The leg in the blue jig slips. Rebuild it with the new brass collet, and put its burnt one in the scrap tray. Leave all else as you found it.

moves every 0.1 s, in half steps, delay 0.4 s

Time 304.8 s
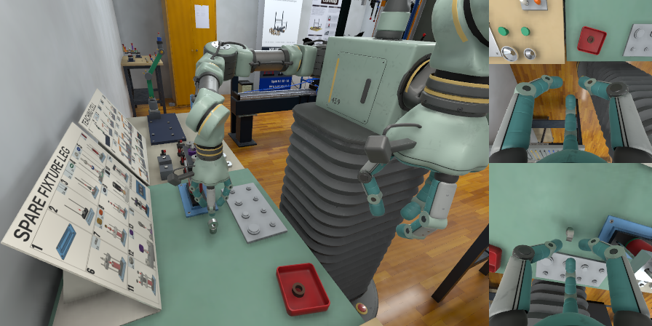C530 R484602368500600500488500599033t500475647i521512647m479512647e485524435 L555552310500600500421500561030t500523646i520489646m480489646e619504282

R503548503
R501538501
R501528501
R500520503
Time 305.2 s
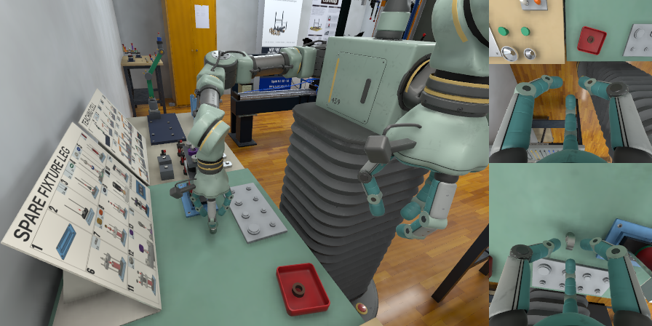C530 R484612367500600500488500599036t500474647i522513647m478513646e486531434 L555552310500600500421500561030t500523646i520489646m480489646e619504282

R501512504
hold
hold
hold
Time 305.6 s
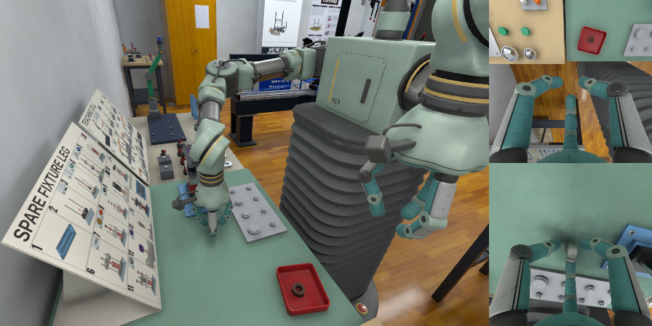C530 R484619367500600500488500599036t500474647i522513647m478513646e487535433 L555552310500600500421500562030t500523646i520489646m480489646e619504282

hold
Rt500509500i492495500m507496500
Rt500512500i489493500m510494500
Rt500507500i495497499m505497500
Rt500505498i493496497m506497498
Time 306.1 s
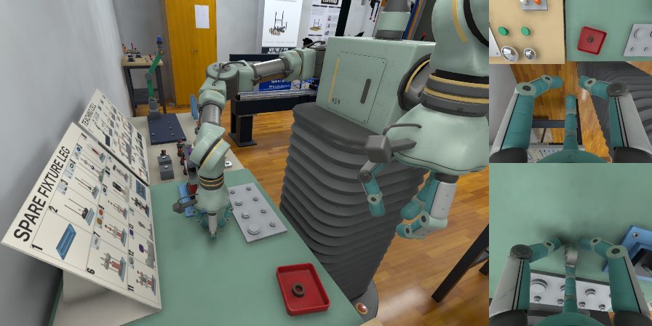C530 R484621367500600500488500599036t500474647i522513647m478513646e487536433 L555552310500600500421500561030t500523646i520489646m480489646e619504282

Rt500507496i490494494m509495495
Rt500506497i492495496m507496496
R501486501t500506497i491494495m507496496
R501464501t500507497m508496496
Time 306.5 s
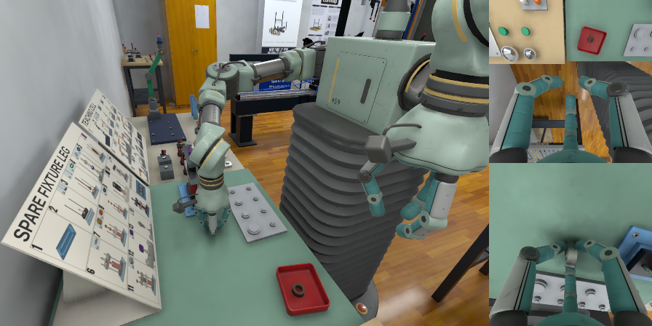C530 R484621367500600500488500599018t500483647i515509647m485508646e487536433 L555552310500600500421500561030t500523646i520489646m480489646e619504282

R501436501497500500500
R501414504
R501398504i490493495m508495496
R501388504t500508496i489492494m509494495e494438508
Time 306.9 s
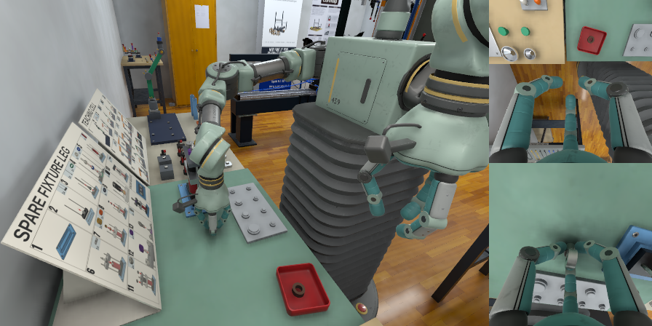C530 R484619367500600500488500599015t500484646i513508646m487508645e487535433 L555552310500600500421500562030t500523646i520489646m480489646e619504282

R500382506501496499500t500509495i487492493m511493494e498432507
R498378510501490499500t500510495
R493380521500474500500
R485382539500450500500i487492493
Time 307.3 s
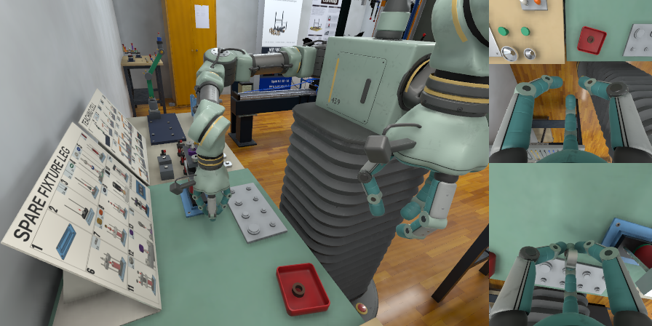C530 R484602368500600499488501599014t500484646i513508646m487507645e485524436 L555552310500600500421500562030t500523646i520489646m480489646e619504282

R473394562500422500500
R464414581500394500500
R456438595500376500500
R453460601501366501500
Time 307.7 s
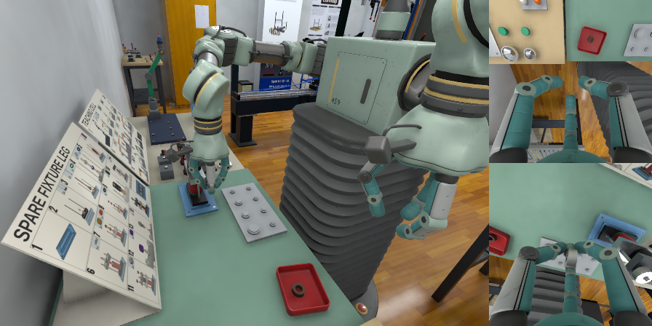C530 R483581370500600499474501596014t500485646i513508646m488507645e484509441 L555552310500600500421500561030t500523646i520489646m480489646e619504282

R454474600501364501500
R454484597501366501500
R460488585500382500500
R469492569500408500500i488491493m511493494
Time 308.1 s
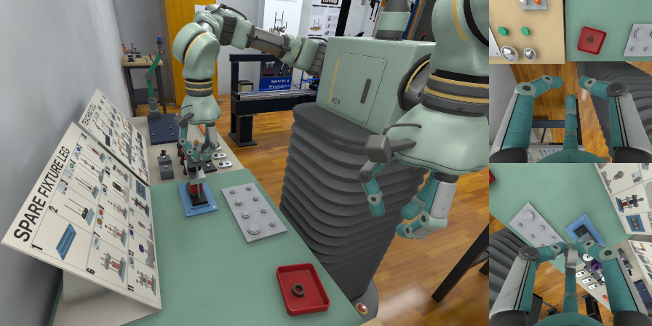C530 R475569386500600499417500556014t500485646i513508646m488507645e483498456 L555552310500600500421500562030t500523646i520489646m480489646e619504282

R482494545500440500500
R494494523501468499500
R498496507
hold
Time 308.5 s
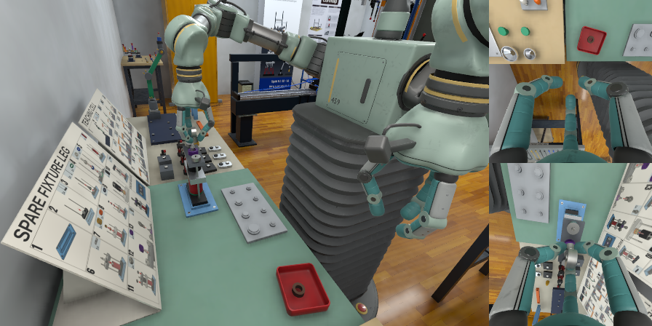C530 R468567401500600499401500485014t500485646i513508646m488507645e483495470 L555552310500600500421500561030t500523646i520489646m480489646e619504282

R501498501
hold
hold
hold
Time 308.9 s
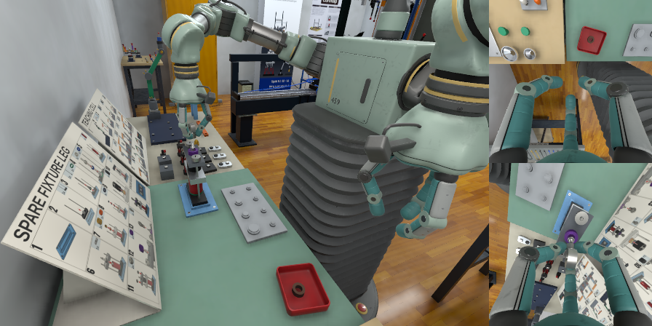C530 R466566404501600500404500471014t500485646i513507646m488507645e483495472 L555552310500600500421500561030t500523646i520489646m480489646e619504282

hold
hold
R500500503
R499504504500500503500
R497508506
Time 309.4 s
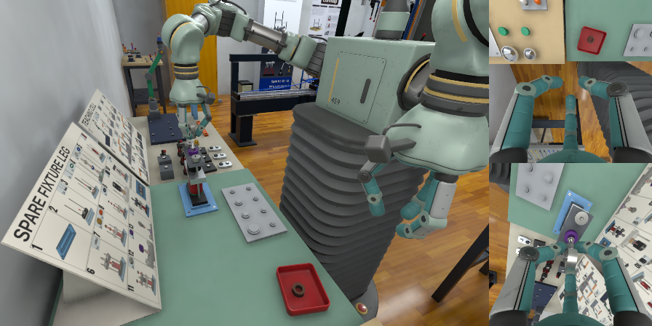C530 R467566404501600500404501471014t500485646i513507646m488507645e483495472 L555552310500600500421500562030t500523646i520489646m480489646e619504282

R499510504
R500510503
R501510501
R503510503
R503510503
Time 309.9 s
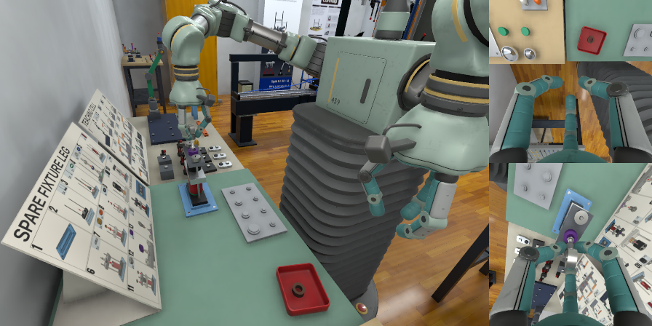C530 R466568404500600500404500471014t500485646i513507646m488507645e482496472 L555552310500600500421500561030t500523646i520489646m480489646e619504282

R501510504m510492494
R500510503
R500512503
R501514504
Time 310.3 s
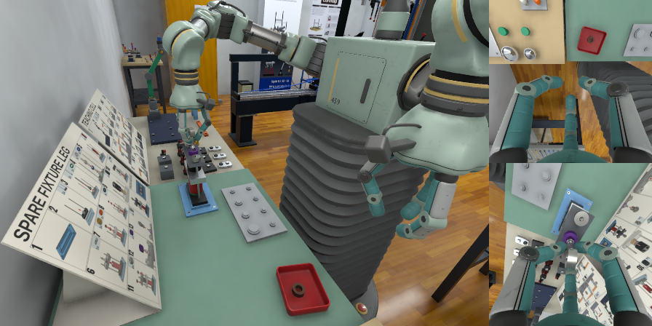C530 R466570404499600500404499471014t500485646i513507646m488507645e482497472 L555552310500600500421500562030t500523646i520489646m480489646e619504282

R501510504
hold
R501498504
hold
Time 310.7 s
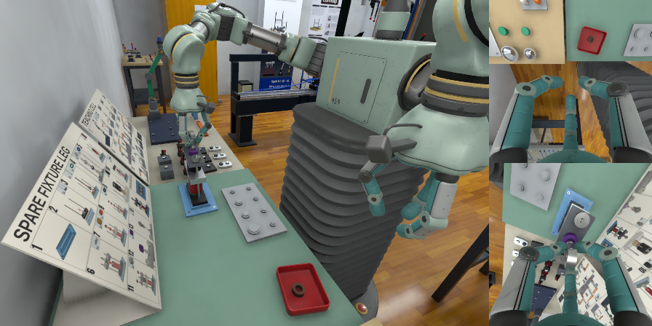C530 R466573404500600500404500471014t500484646i513507646m488507645e482499472 L556552310500600500421500561030t500523646i520489646m480489646e619504282

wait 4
R501498504500510500500
R501498504500522500500
R501498504500532500500i488491493
R501498504500540500500
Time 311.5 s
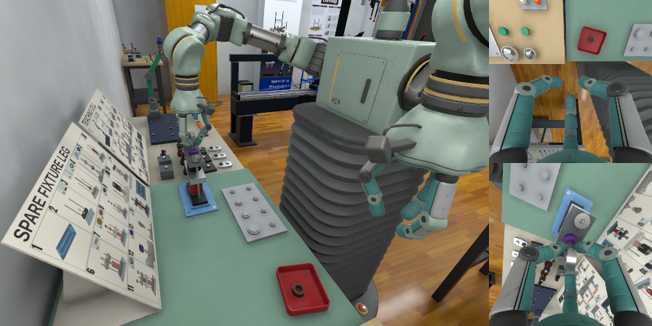C530 R466573404499600500404499471014t500484646i513507646m488507645e482499472 L555552310500600500421500561030t500523646i520489646m480489646e619504282

R501498504500552500500
R503498506500568500500
R503498506500594500500
R504498504499618499500m508492495
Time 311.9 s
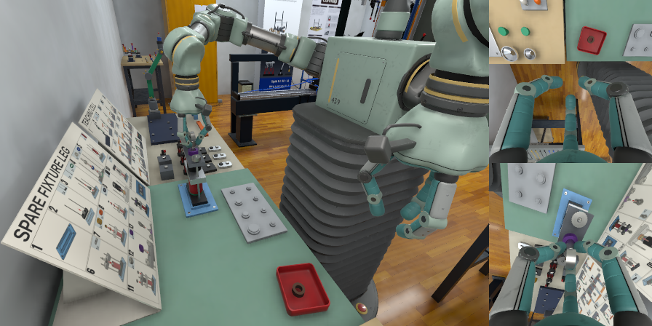C530 R466573404500600500401500488014t500484646i514506646m488507645e482499472 L555552310500600500421500562030t500523646i520489646m480489646e619504282

R504498504499632499500
R504498504500638500500
R506498503500638500500
R504498501500640500500
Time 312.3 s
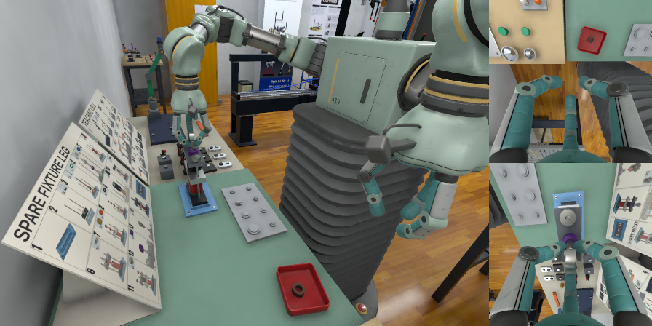C530 R466573404500600500409500541014t500484646i514506646m489507645e481500472 L555552310500600500421500561030t500523646i520489646m480489646e619504282

R504498501500640500500t501512494i487493493m508491494
R503498500500640500500
R503498500500640500500
R503498500500640500500
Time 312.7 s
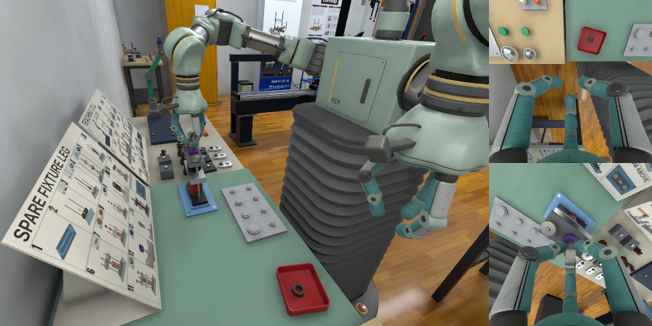C530 R467573404500600500471500596014t500484646i514506646m488507645e481503473 L555552310500600500421500562030t500523646i520489646m480489646e619504282

R503498500500640500500
R500498500499638501500t501511495m508491494
R500498500497638500500
R500498500497640500500
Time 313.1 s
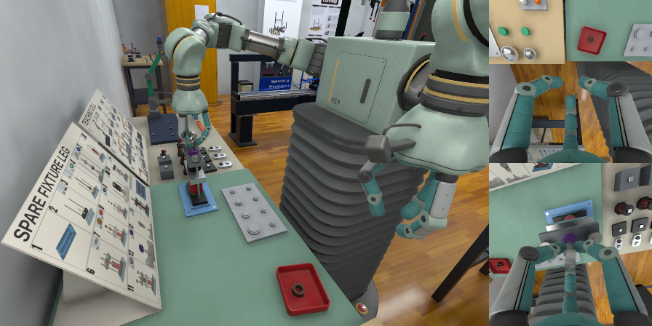C530 R467573404500600500555500584014t500484646i514506646m488506645e480505473 L555552310500600500421500562030t500523646i520489646m480489646e619504282

R500498500499640499500
R499498501500640500500
R499498501500638500500
R499498501500638500500
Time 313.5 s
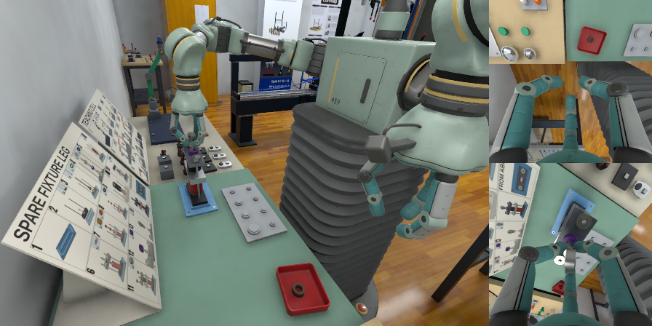C530 R467573403500600499599501512014t500484646i513506646m488506645e479509473 L555552310500600500421500561030t500523646i520489646m480489646e619504282

R499498504499640499500
R499498504499640499500
R499498504500640500500t501512494
R499498504500632500500
